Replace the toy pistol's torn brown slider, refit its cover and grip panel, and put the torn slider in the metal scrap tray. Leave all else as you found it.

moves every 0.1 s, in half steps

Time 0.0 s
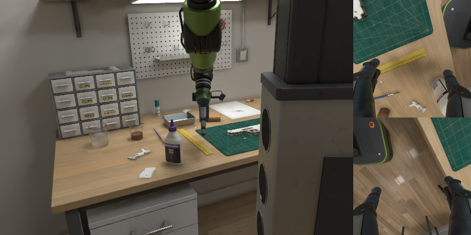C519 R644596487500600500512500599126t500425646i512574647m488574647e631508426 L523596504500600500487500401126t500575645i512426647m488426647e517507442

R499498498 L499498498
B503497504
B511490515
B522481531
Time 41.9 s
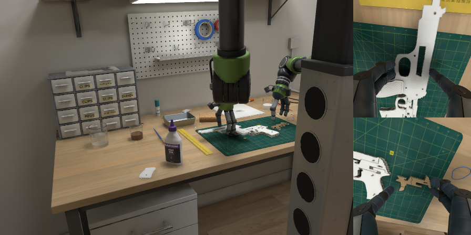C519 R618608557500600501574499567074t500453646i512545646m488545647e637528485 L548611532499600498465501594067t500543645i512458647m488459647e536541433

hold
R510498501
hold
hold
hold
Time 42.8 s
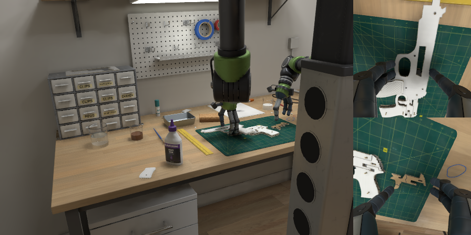C519 R620608558501600502574498567074t500453646i512545646m488545647e638528486 L553611534499600498465501594067t500543645i512458647m488459647e537541436

L610500534500498500500
L616500535
L616500535502498500500
L607500532
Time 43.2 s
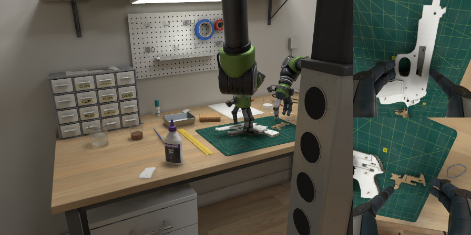C519 R621608558501600502574498567074t500453646i512545646m488545647e638528486 L570612539498600498464501593067t500543645i512458647m488459647e544538446

L585504526
L562508518
L535516509
L518520502
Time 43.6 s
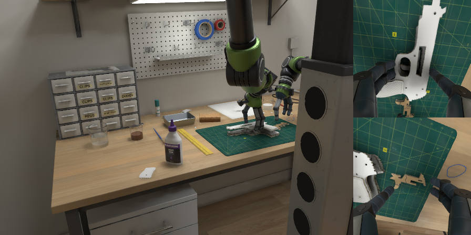C519 R621608558501600502574498567074t500453646i512545646m488545647e638528486 L582613543498600499464501593067t500543645i512458647m488459647e550534453

L506516499
hold
hold
hold
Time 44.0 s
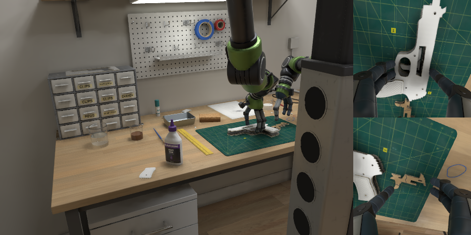C519 R621608558501600502574498567074t500453646i512545646m488545647e639528486 L583615543499600499464501593067t500543645i512458647m488459647e551534455

L498498498
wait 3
L498498498
hold
hold
L496500498
L496500498498498500500
L496502496
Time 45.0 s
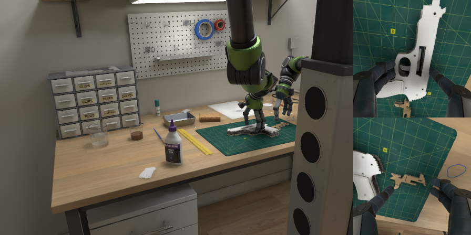C519 R621608558501600502574498567074t500453646i512545646m488545647e638528486 L582616543499600498464501593067t500543645i512458647m488459647e551534454

hold
hold
L500500498
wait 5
L500500498
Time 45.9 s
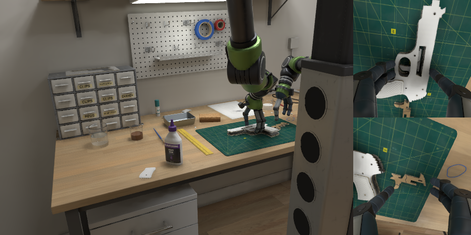C519 R621608558501600502574498567074t500453646i512545646m488545647e638528486 L583616543499600498463501593067t500543645i512458647m488459647e551533455

L500500496500502500500
hold
L500500498
hold
hold
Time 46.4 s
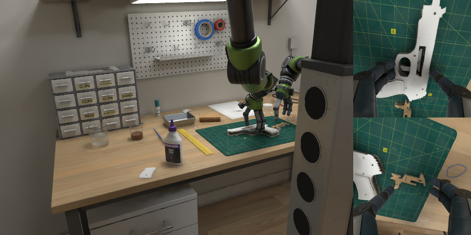C519 R621608558501600502574498567074t500453646i512545646m488545647e638528486 L583616543498600498464502593067t500543645i512458647m488459647e551533455

hold
L498500498
hold
hold
L500500496
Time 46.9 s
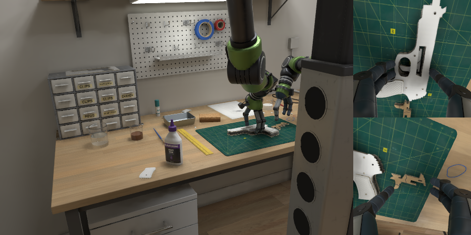C519 R621608558501600502574498567074t500453646i512545646m488545647e639528486 L583616543498600498464502593067t500543645i512458647m488459647e551533455

hold
hold
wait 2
L498500498
L498502498502500498500
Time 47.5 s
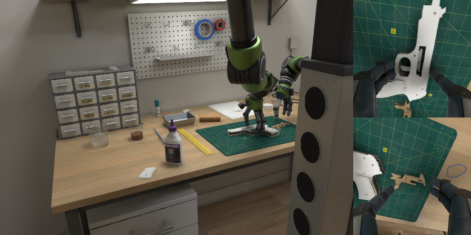C519 R621608558501600502574498567074t500453646i512545646m488545647e639528486 L583616543498600498464502593067t500543645i512458647m488459647e551533455

hold
L498502498
hold
Lt500492500i500507499m500507499
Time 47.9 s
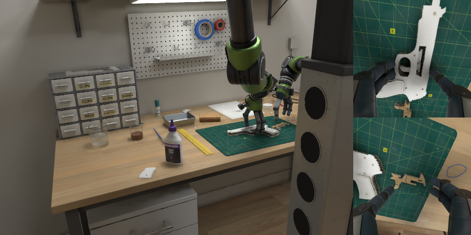C519 R621608558501600502574498567074t500453646i512545646m488545647e639528486 L583617543499600498464501593067t500543645i512458647m488459647e551534455

L500500498t500497500i500502500m500502500
Lt500501500i500499500m500499500
Lt500502500i500498500m500498500
Lt500503500i500497500m500497500
Lt500504500i500496500m500496500
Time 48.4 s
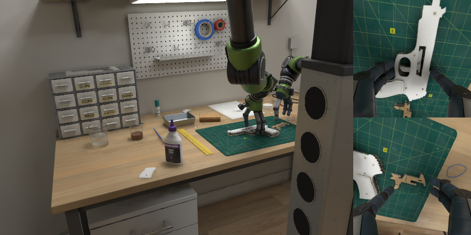C519 R621608558501600502574498567074t500453646i512545646m488545647e638528486 L583617543499600498464501593073t500546645i512456647m488457647e551534455

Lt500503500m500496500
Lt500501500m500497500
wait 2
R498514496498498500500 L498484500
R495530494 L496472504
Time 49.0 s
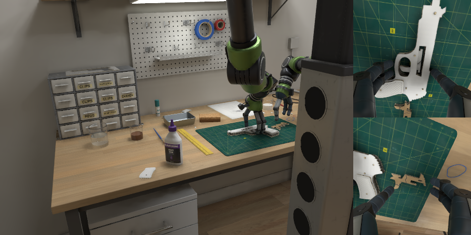C519 R621609558501600501574499567074t500453646i512545646m488545647e638528486 L583617543499600498464501593078t500548645i512453647m488454647e551534455

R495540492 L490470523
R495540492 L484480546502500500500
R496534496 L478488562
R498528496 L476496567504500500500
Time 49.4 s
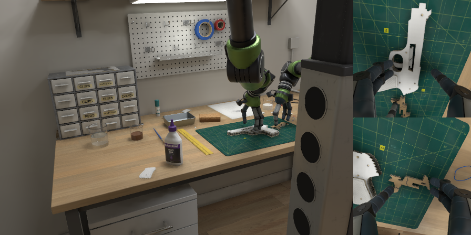C519 R620615557501600501573499568074t500453646i512545646m488545647e638526489 L581613549499600499464501593078t500548645i512453647m488454647e551532458

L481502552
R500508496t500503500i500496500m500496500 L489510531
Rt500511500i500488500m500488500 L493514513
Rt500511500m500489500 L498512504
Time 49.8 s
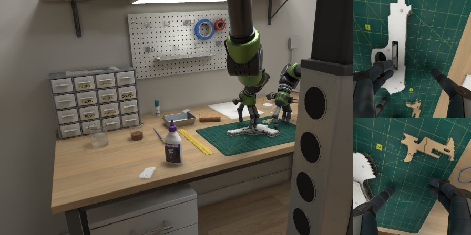C519 R620617557500600500573499568067t500457646i512541646m488541647e638525490 L579615556500600500464500593078t500548645i512453647m488453647e552528465

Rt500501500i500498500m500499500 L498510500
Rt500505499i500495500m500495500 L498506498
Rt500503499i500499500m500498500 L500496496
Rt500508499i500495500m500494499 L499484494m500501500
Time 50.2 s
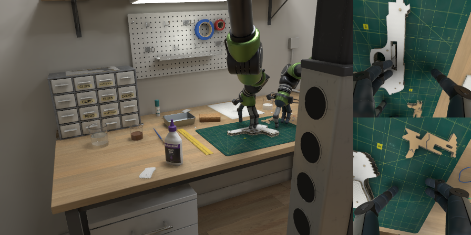C519 R620617557501600501573499568053t500464645i512534647m488534647e638525490 L578615556500600500464500593079t500548645i512452647m488452647e553528466

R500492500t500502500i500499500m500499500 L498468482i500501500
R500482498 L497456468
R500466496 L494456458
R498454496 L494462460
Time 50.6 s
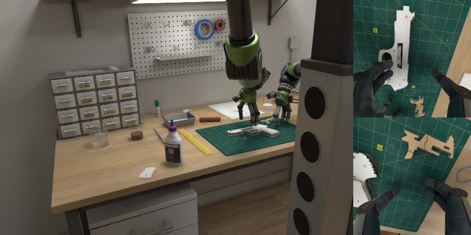C519 R620616557501600501573499568049t500467645i512533647m488533647e638526489 L578610553500600500464499593078t500548645i512453647m488453647e550532459

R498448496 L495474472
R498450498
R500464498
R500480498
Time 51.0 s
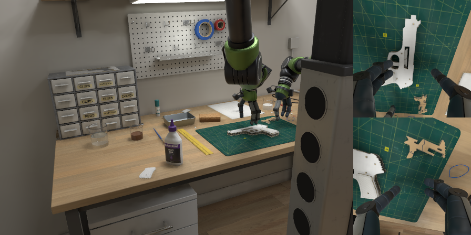C519 R620608557501600501573499568050t500466645i512533647m488533647e638528486 L578607550500600500464499593078t500548645i512453647m488453647e549534456

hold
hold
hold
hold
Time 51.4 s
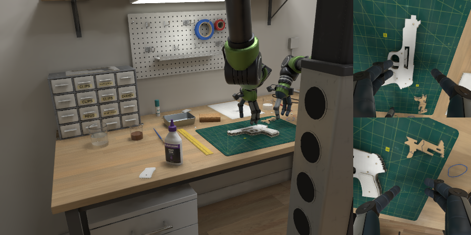C519 R620607557501600501573499568050t500466645i512533647m488533647e638528485 L578607550500600500464500593078t500548645i512453647m488453647e549534456

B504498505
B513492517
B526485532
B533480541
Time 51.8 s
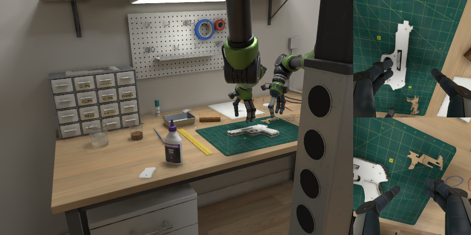C519 R613606565501600501569499572050t500466645i512533647m488533647e637528493 L572606555500600501459499591078t500548645i512453647m488453647e549533459

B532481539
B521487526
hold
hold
